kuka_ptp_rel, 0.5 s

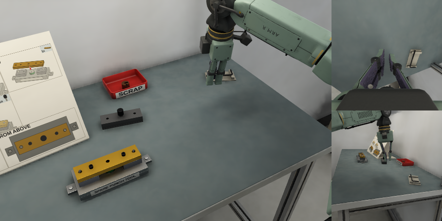R joints 67 109 -76 81 -80 99 135, 760 -239 105, 15 -8 -99, 87 -47 17, 12. Torso joints 573. Base. Camera 235 284 587, 64 -43 -64, -57 -82 -2

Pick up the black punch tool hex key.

PTP_REL {A1 5.60, A2 -2.92, A3 -2.83, A4 1.22, A5 -14.26, A6 -15.57, A7 -1.10}
